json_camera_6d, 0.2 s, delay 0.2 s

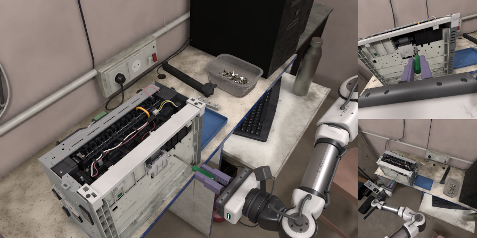R 56 125 688, -76 -38 53, 65 -53 54, 15. Camera 1521, -1 -71 -70
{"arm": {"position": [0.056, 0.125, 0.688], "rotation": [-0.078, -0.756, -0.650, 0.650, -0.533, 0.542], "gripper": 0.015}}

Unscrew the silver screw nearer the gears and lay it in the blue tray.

{"arm": {"position": [0.061, 0.129, 0.686], "rotation": [0.455, -0.885, 0.102, 0.378, 0.295, 0.877], "gripper": 0.000}}
